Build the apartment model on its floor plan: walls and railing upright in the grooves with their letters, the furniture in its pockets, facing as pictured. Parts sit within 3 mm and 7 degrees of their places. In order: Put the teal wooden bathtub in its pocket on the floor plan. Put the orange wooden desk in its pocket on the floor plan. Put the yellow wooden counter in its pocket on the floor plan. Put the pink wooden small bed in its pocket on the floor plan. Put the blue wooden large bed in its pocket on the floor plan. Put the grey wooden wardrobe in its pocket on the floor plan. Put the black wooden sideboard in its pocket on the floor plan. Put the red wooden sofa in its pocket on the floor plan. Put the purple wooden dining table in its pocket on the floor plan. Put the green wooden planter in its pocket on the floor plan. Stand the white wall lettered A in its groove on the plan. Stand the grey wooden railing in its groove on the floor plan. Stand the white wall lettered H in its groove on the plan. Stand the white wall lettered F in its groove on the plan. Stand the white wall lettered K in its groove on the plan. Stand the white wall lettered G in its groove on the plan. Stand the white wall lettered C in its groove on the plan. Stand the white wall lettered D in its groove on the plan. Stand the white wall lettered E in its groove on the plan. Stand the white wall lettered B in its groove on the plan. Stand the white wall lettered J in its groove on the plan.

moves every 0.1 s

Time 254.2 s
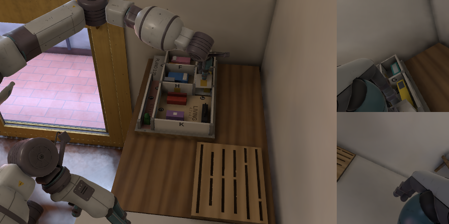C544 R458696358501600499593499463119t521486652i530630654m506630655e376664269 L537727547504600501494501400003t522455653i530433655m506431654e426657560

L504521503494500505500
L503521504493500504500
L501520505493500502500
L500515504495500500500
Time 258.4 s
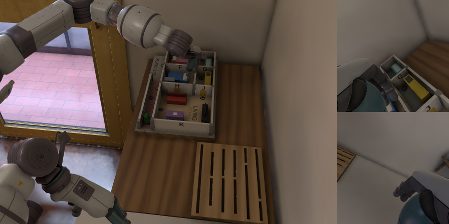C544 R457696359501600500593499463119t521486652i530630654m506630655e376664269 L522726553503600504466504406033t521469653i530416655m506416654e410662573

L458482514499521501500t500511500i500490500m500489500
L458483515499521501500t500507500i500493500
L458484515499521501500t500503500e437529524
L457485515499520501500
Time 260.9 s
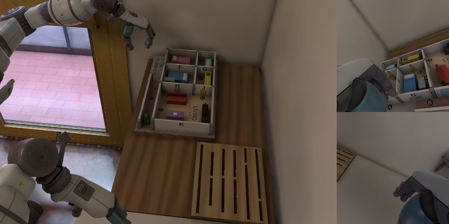C544 R458696359501600499593499463119t521486652i530630654m506630655e376664269 L467706572501600501404502471050t521478653i530407655m506407654e336691589

done
